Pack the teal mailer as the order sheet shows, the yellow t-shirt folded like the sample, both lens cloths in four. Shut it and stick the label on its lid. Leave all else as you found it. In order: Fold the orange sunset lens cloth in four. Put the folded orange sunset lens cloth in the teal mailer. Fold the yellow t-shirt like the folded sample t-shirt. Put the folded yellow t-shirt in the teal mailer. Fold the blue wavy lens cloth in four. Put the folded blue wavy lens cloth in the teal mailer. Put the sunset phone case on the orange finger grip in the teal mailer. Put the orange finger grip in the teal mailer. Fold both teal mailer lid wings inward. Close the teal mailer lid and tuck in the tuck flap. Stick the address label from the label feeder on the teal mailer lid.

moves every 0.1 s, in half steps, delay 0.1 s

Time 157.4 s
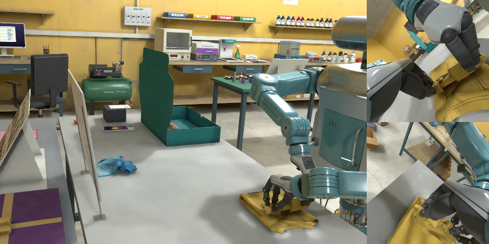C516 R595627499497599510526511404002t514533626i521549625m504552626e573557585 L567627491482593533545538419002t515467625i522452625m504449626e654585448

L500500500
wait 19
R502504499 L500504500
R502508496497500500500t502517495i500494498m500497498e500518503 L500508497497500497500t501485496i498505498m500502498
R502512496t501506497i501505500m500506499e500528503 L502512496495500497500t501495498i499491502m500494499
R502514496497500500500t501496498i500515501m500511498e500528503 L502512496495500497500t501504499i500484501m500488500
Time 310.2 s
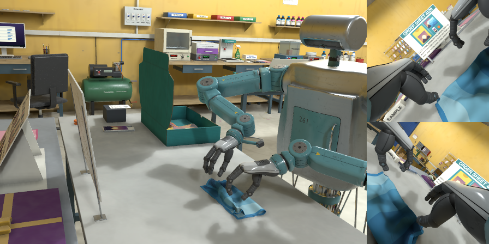C516 R529624541471592472434460436047t515516624i521578625m504577625e526570633 L543624502458591493589543515038t515480624i521427625m504427625e648593470

R504484492508486494500 L510474487501500492500
R505486490508480494500e495468507 L514476486502500493500
R507488489509474492500e496464508 L521476485502500493500
R511490488509470492500e497464505 L527474482501500492500
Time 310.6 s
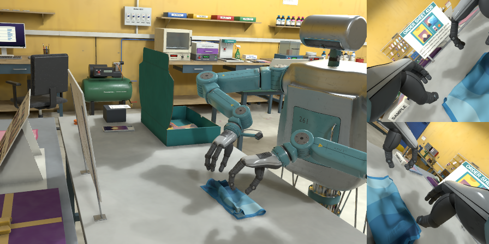C516 R530620539479594475440467427047t515516624i521578625m504577625e525564634 L545618500463593494591537515038t515480624i521427625m504427625e647588467

R512490487510468494500 L530474480501500492500
R513490484510466494500 L533476477502500490500
R514490483510464494500 L535476476502500490500
R515492484510462497500 L536478477502500490500
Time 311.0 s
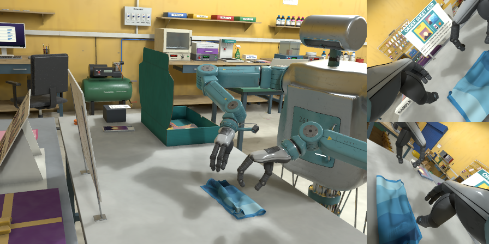C516 R533618537489597478457476413047t515516624i521578625m504577625e524556635 L551613495469595495594532516038t515480624i521427625m504427625e652583463

R515492484510464497500 L536478480501500492500
R515494484510466497500 L534480479502500493500
R514494486509468498500e506448466 L533482480502500493500
R512494487507470499500 L530484483502500493500
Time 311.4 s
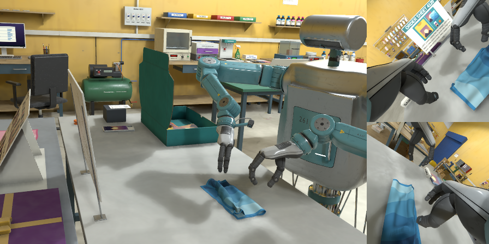C516 R537617533497599484481484403047t515516624i521578625m504577625e524548631 L559609491475597496595526516038t515480624i521427625m504427625e658577460

R509494489507474499500 L525488486500500494500
R509496492506482500500 L519492489500500494500
R506498495504488499500e506480482 L513492491
R503500497503492500500e502496490
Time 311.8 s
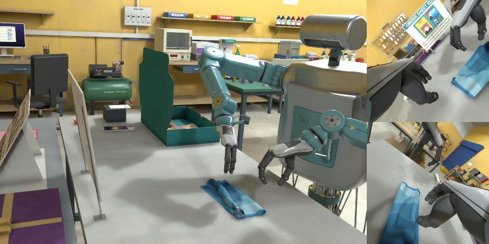C516 R539615531500599488499488401047t515516624i521578625m504577625e526538624 L565606488479598496596522516038t515480624i521427625m504427625e662574458

L502498499
R500500500500500500500 L500500500
hold
R500500500
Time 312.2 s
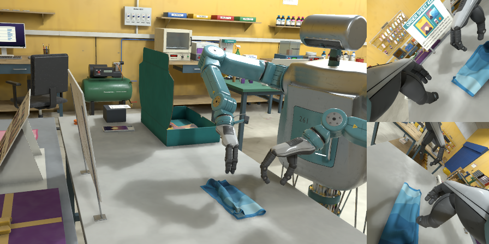C516 R539615531500599489503489401047t515516624i521578625m504577625e526537623 L565605487479598497596521516038t515480624i521427625m504427625e663573458

R502504499502496499500t500502500i500498500m500499500
R503510495503492500500
R505516490504486502500e500512482
R508524488507482502500e499522477
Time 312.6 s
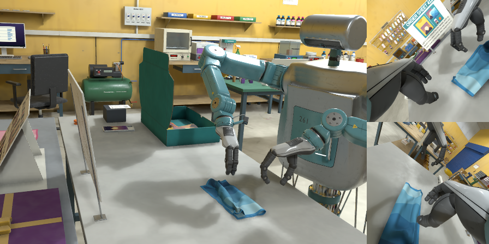C516 R540617530501600491507491401044t515517624i521576625m504577625e527537622 L565605487479598497596521516038t515480624i521427625m504427625e663573458

R507528486507478502500e499526474
R509530482507476502500e499536472
R508534485507476502500e499544474
R510534487506476500500e501544476
